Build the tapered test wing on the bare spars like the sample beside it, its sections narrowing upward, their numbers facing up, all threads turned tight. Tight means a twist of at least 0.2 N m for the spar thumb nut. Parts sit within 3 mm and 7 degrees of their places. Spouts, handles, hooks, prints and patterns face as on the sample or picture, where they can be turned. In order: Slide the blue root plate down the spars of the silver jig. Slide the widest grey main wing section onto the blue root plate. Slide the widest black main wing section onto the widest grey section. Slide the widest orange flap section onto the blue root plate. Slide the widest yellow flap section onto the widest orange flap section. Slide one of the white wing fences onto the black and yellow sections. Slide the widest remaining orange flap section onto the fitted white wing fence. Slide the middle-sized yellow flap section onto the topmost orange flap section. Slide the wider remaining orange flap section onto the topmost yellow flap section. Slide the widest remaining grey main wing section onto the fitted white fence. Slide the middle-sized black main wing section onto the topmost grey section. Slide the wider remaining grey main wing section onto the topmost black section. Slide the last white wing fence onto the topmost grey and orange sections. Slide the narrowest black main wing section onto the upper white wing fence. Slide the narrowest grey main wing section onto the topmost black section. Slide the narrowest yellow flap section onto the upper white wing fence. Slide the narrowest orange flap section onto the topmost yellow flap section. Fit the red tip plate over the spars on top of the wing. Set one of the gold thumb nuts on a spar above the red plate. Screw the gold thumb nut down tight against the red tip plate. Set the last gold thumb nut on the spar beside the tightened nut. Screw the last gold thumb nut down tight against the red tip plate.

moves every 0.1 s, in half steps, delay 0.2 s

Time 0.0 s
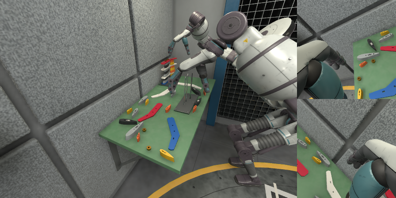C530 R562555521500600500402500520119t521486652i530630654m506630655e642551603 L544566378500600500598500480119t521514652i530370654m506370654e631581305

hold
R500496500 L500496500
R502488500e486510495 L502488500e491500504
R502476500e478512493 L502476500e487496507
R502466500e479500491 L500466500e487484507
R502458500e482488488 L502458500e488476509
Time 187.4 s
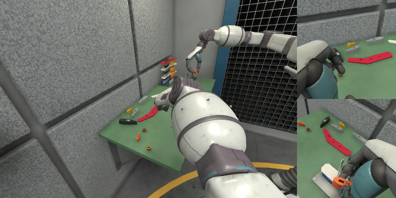C530 R587583491514594468405522523009t522542653i535573655m509572654e717542502 L525601391524589538586499448035t523480640i524404641m508445592e542561240

R511498557502554500500
R507502552502544500500
R507502542502536500500
R505506528502526500500
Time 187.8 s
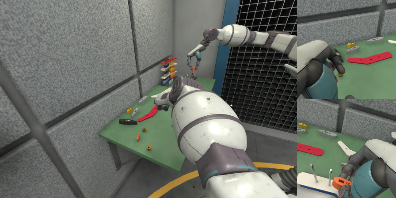C530 R589581504498594465425522562009t522542653i535573655m509572654e723542500 L525601391524589538586499448035t523480640i524404641m508445592e542560240

R502510516502516500500
R500510506502508500500t503529489i496483493m498485493
R500508500502504500500t502525491i496485494m498488494
R500506498
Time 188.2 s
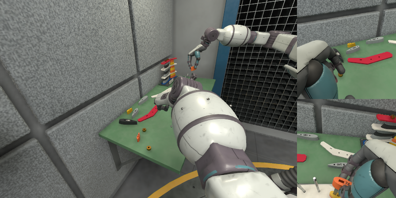C530 R590582511491594467439521576009t522542653i535573655m509572654e724542499 L525601391524589538586499448035t523480640i524404641m508445592e542560240

hold
hold
hold
R501500498503500503500
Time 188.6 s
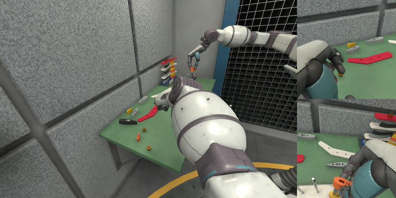C530 R590583511490594467441521578010t522542653i533573655m508571654e724542499 L525601391524589538586499448035t523480640i524404641m508445592e542560240

R501500496508498508500
R502500493511496512500
R504498491514496513500
R502500493511498510500
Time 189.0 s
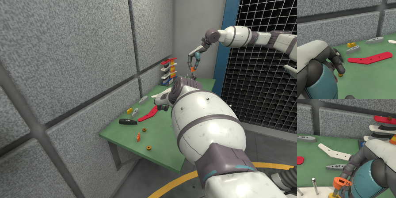C530 R590583511487595471439515578010t522542653i533573655m508571654e726542498 L525601391524589538586499448035t523480640i524404641m508445592e542560240

hold
R500500500500500502500
hold
hold
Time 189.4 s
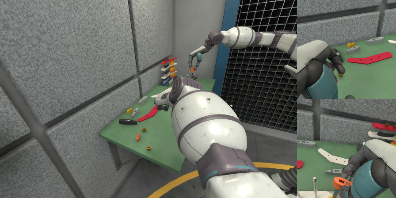C530 R590583510482596477437507578010t522542653i533573655m508571654e730543497 L525600391524589538586499448035t523480640i524404641m508445592e542560240

hold
R500502500
R498506499500498502500
R498508499
R500508500
